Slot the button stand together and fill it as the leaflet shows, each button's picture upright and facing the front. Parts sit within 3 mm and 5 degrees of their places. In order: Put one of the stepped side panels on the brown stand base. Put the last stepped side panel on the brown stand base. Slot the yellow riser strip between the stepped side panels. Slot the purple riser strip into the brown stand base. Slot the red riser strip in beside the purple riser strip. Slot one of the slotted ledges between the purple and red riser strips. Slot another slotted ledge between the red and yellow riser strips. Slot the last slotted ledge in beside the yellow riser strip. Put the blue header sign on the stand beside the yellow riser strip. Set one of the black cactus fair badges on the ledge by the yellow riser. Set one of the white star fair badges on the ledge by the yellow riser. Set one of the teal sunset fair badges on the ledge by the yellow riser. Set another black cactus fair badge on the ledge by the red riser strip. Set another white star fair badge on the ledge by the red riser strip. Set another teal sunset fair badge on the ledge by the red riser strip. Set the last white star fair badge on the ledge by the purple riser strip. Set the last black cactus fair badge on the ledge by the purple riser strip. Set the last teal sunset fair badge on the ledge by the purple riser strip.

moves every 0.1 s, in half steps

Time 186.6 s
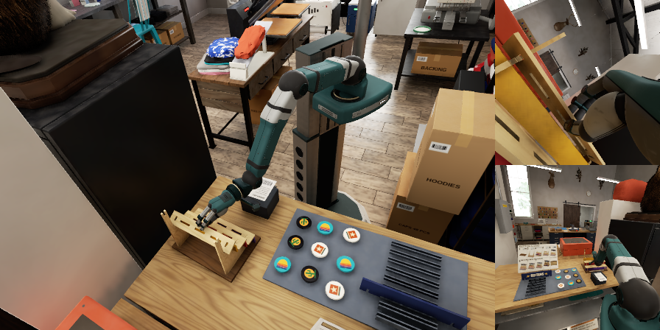C543 R437704396431559459467423445008t515536624i523559625m506559625e523625473

R502512500
R502510502
R501510504
R503508507i500499500
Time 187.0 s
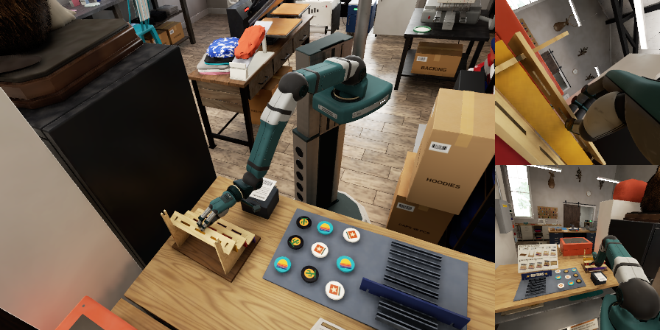C543 R437705397430559459467423445006t515539623i524561625m506559625e523627473

R505506507
R505504507t500497501i500497499
R504496509500500500500
R509490516
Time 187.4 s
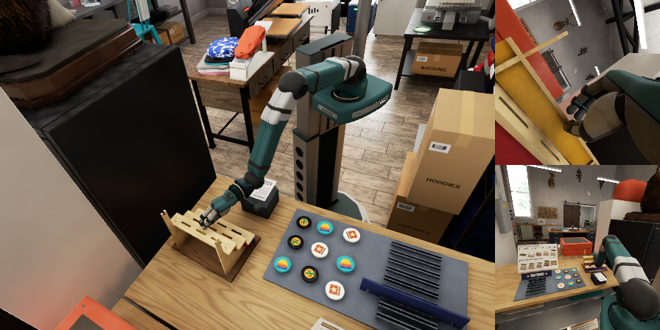C543 R439706399430559459467423445009t515535624i524558624m506559625e523626473

R512484521t500499500i500501500
R514478521500500500500t500499500i500502501m500501500
R511476518
R506486511t500499500
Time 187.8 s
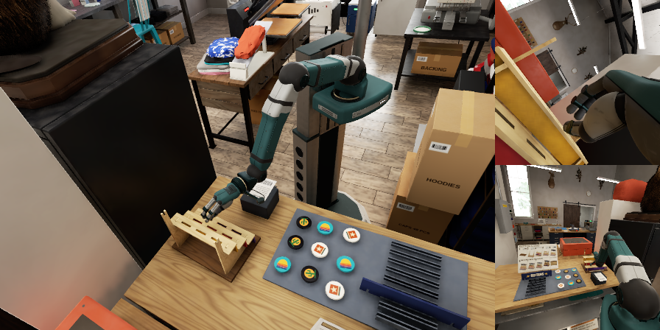C543 R441701403430559460466423446011t515534624i524560625m507560625e524619475

R502496502500500500500i500501500
hold
hold
R531498528508500487500
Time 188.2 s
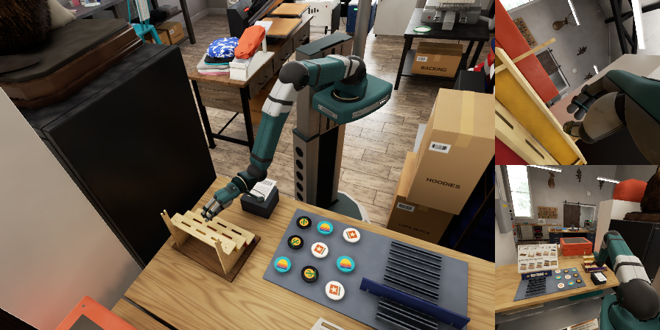C543 R442701404431560460465424445012t515533624i524561625m507560625e524619475

R563496556515500474500
R575492567516502470500
R575496567516502468500
R572498564518502469500
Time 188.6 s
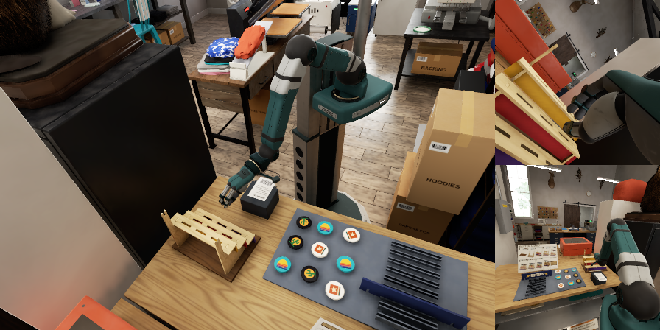C543 R459701418446578469450440437012t515533624i524561625m507560625e530601481

R574498564518502469500
R575498567518504467500
R573498566518504467500
R572498564518504469500
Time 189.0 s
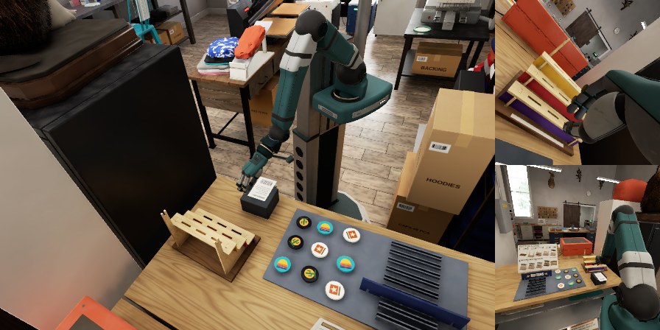C543 R476701433465592481437462433012t515533624i524561625m507560625e539586489

R572498564518504469500
R573498566520506469500
R573500566520506469500
R572500564520506469500
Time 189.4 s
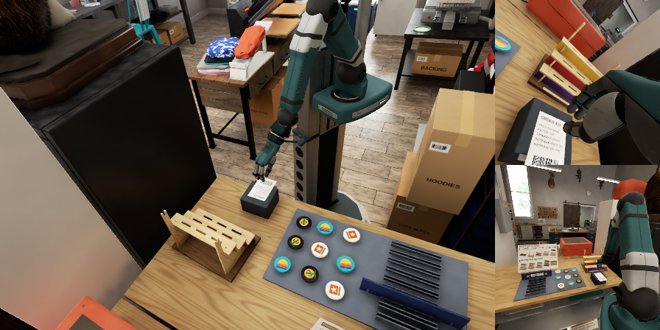C543 R493701447486599495428486432012t515533624i524561625m507560625e549576497

R572500564520506469500
R572500564520508471500
R572500564520508471500
R572500564520508471500
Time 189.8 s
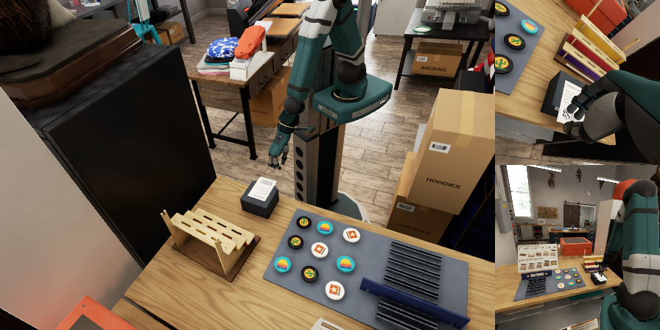C543 R509701462507599509425511435012t515533624i524561625m507560625e557569505

R568500561520508471500
R554500549517506477500
R538500535511504484500
R519500518506504491500
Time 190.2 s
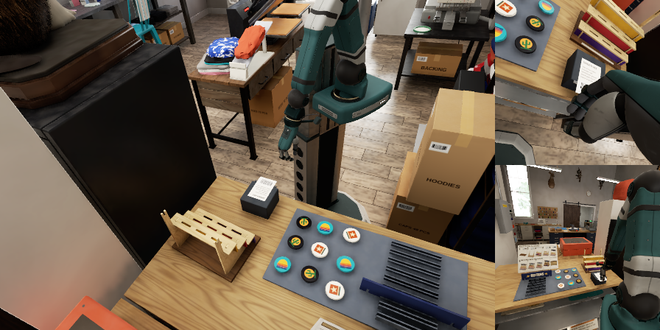C543 R521701472522596517425528440012t515533624i524561625m507560625e563566510

hold
hold
hold
hold
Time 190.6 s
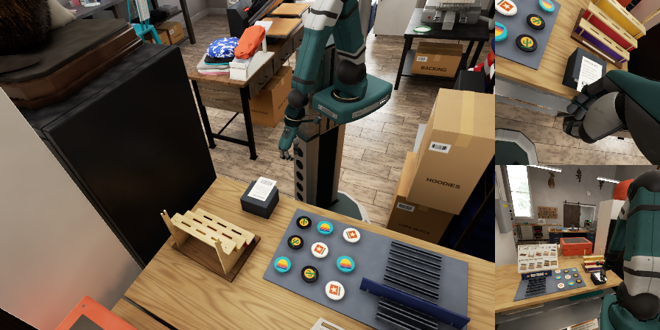C543 R521701472523596518425529441012t515533624i524561625m507560625e563566510

B497500496
B488500483
B477501465
R497500506 B467502449
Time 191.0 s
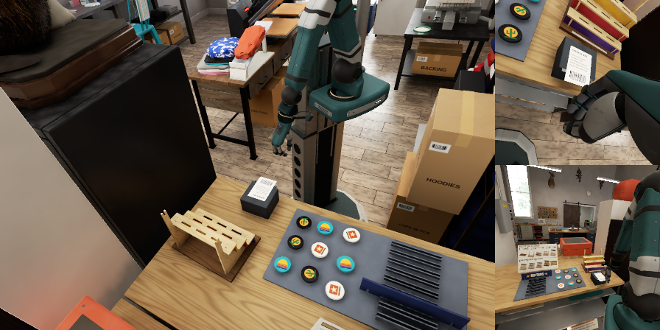C543 R512701482524596516421529447012t515533624i524561625m507560625e559566515

B461502440
B459502439
R502500500 B461502441
B468502450
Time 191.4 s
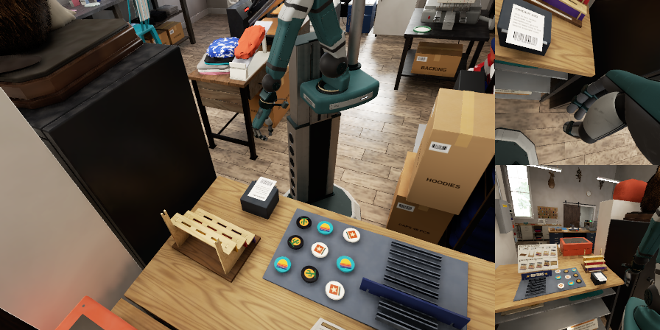C543 R495701511527596511412529462012t515533624i524561625m507560625e546566534

B477501466
B489500485
R501500496 B498500492
R501500496 B501500483
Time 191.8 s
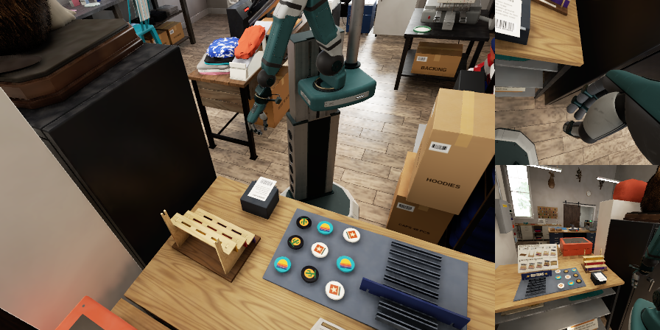C543 R491701518527596510410529467012t515533624i524561625m507560625e543566542

B500500467
B500500453
B500500443
R500500500 B500500435
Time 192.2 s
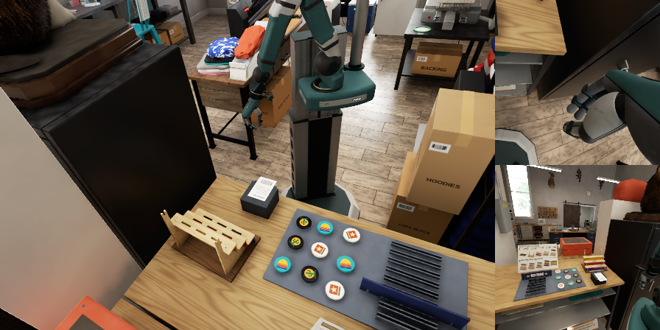C543 R485701531529596506406529481012t515533624i524561625m507560625e540566545

B500500430
B500500429
B500500432
B500500438
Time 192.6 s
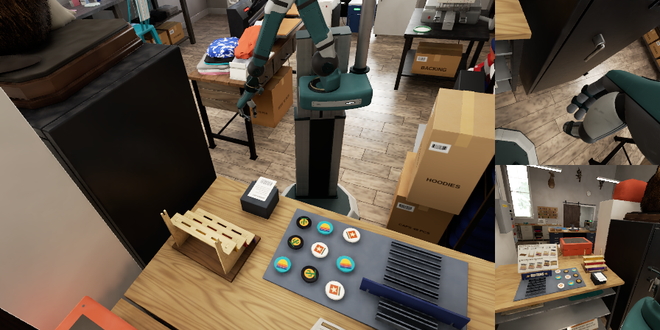C543 R479701549529596499404529501012t515533624i524561625m507560625e536566551

B500500447
R500500500 B500500459
B500500473
B501500488
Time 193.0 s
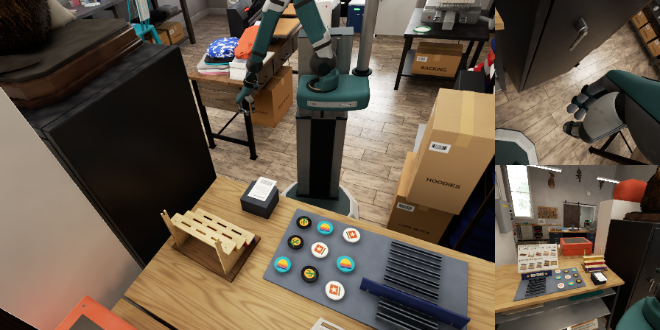C543 R478701558529596496405529512012t515533624i524561625m507560625e534566555

R500500498 B507500498
B521500501
B536500501
B545500501
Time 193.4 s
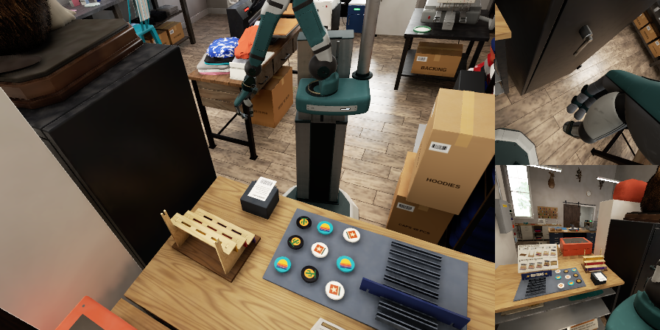C543 R475701547529596496405529512012t515533624i524561625m507560625e532566547

B546500501
B539500501
B526500500
hold
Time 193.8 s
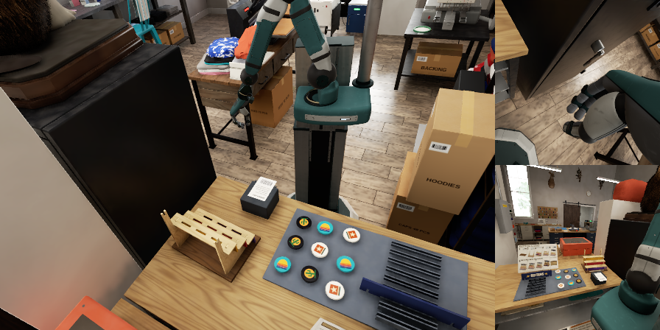C543 R471701532529596496405529512012t515533624i524561625m507560625e528566531

hold
hold
hold
hold
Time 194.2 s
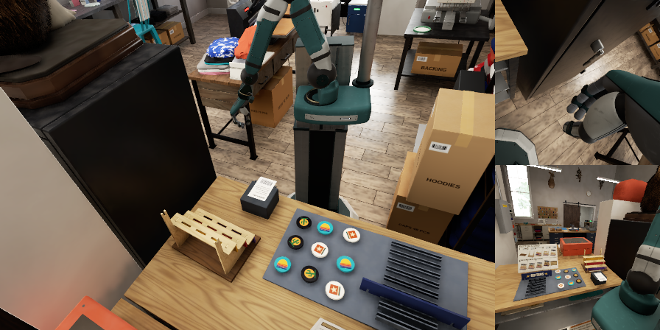C543 R472701533529596496405529512012t515533624i524561625m507560625e528566531

hold
hold
R490502457497490504500t501501500
R480504411497482506500t501505499i500498500m500498500
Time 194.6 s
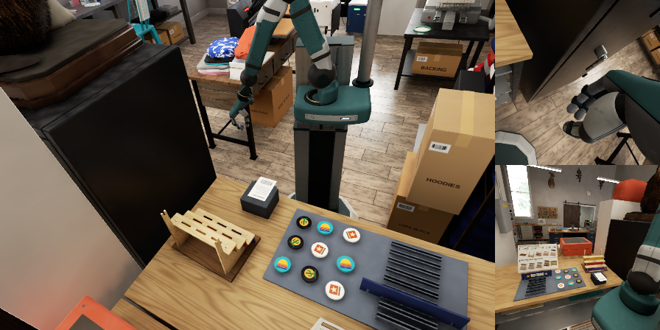C543 R470701527528596497404528507012t515534624i524561625m507560625e528566529

R485504394497478506500t501502500i500499500m500499500
R496502389495476507500t501506498i500497499m500497499
R506502387495476507500t500498501i500500501m500501500
R515504385493476505500i500500501
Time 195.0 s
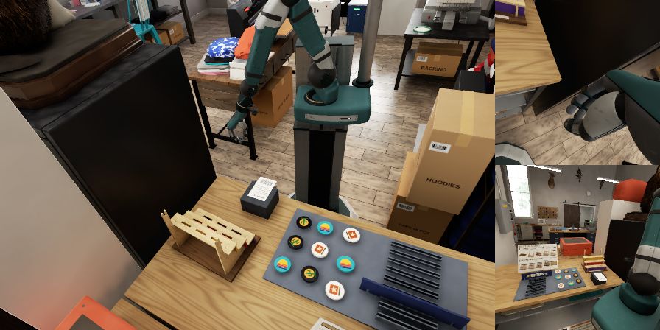C543 R469702505524597499404523488007t516537624i524559626m507559624e526567522

R523504384493476505500i500501500
R531502386493476505500
R541502390493474503500
R547502391493474503500
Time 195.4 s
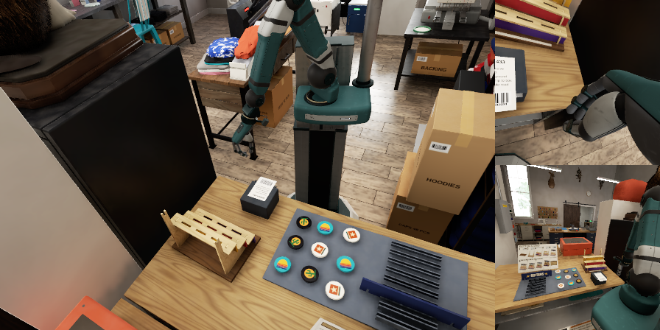C543 R476703482521598500407520469011t515534625i524560625m507560625e527568514

R552504394493476503500
R558504397491476502500
R567502402492476501500
R572502406492476501500
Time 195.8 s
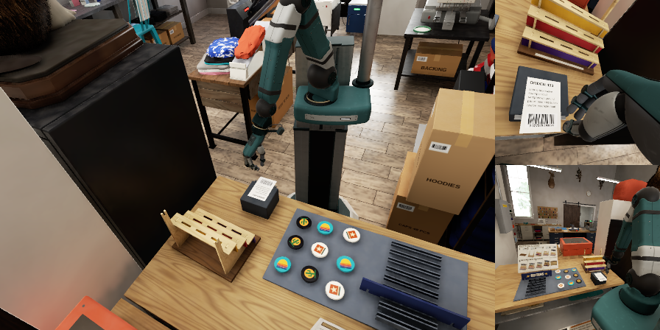C543 R488704462520598499414517451011t515534625i524560625m507560625e529568506

R577502411492476501500
R581502415492476501500
R587504423492476499500
R591504427490478498500
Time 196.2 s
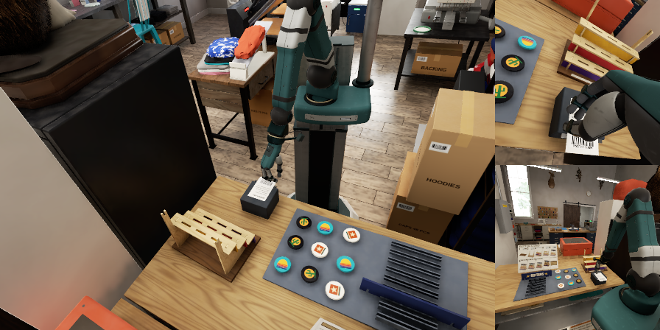C543 R504704445520598497425514436011t515534625i524560625m507560625e534569498

R596504432490478498500
R599504437490478498500
R602504442491480496500
R604504446489480494500
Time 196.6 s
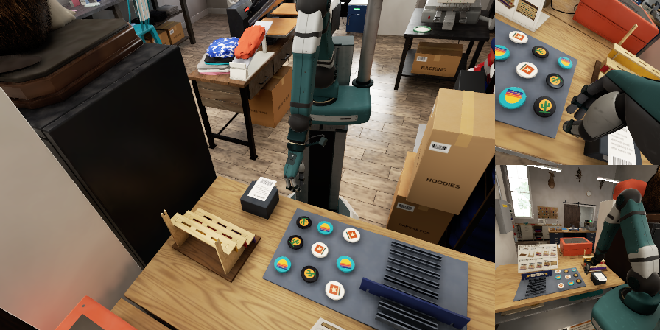C543 R525705432522597494436510424011t515534625i524560625m507560625e541571492

R598504443489482494500
R589504435489484494500
R577504423491486494500
R569504411491490494500
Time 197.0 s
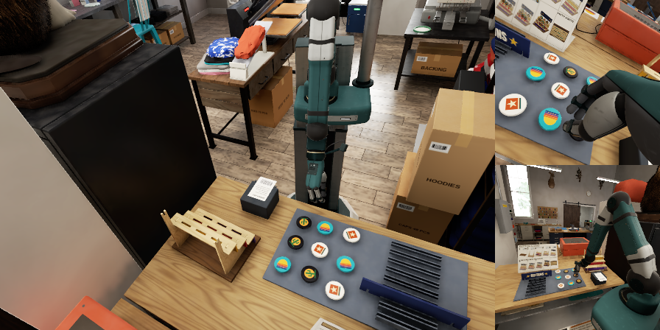C543 R542706417526596491446507416011t515534625i524560625m507560625e547574484

R564504406491492492500
R562504406491494492500
R560504407491494492500
R558504407491494494500
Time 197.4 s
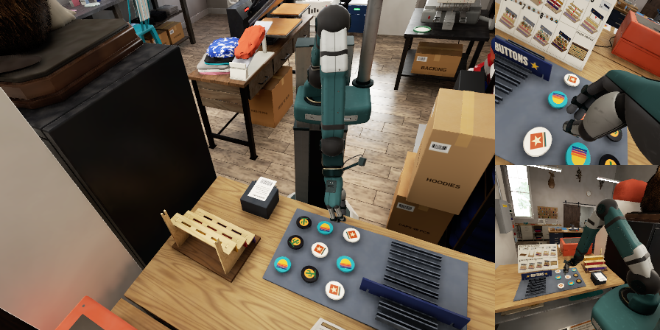C543 R554707396532594487450505413011t515534625i524560625m507560625e552580474

R558504407491496492500
R558504407491498492500
R557504409491498492500
R557502409491498492500
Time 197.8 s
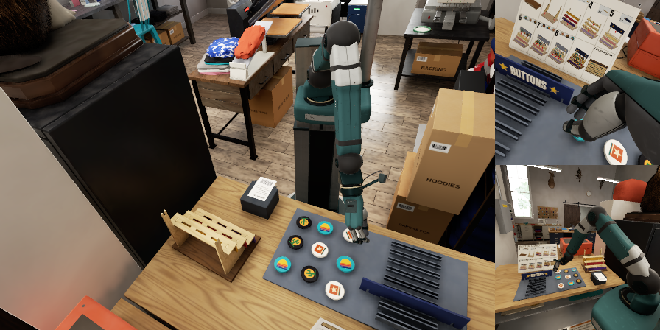C543 R567708376537591483453503412011t515534625i524560625m507560625e557588465

R555502409491498492500
R555504409493500493500
R556504407494500491500
R554504406492500490500
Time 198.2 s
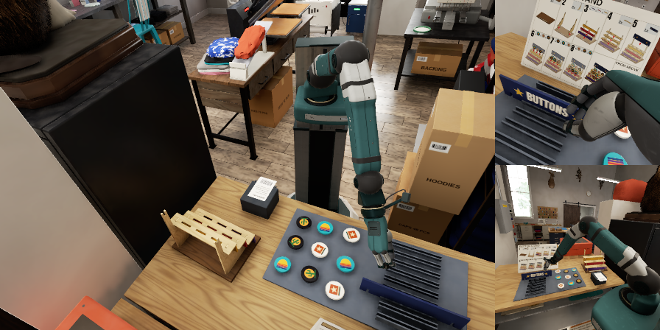C543 R580709355542588479453502412011t515534625i524560625m507560625e562600456

R552508408492500490500
R547514413493502493500
R531524430495500495500
R513530454
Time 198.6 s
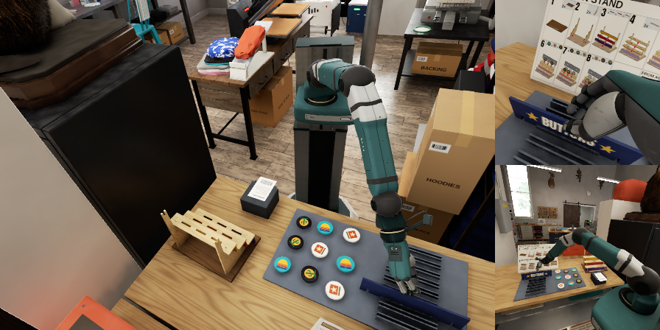C543 R589713339546586476454501411011t515534625i524560625m507560625e566615448

R502520476
hold
hold
hold
hold
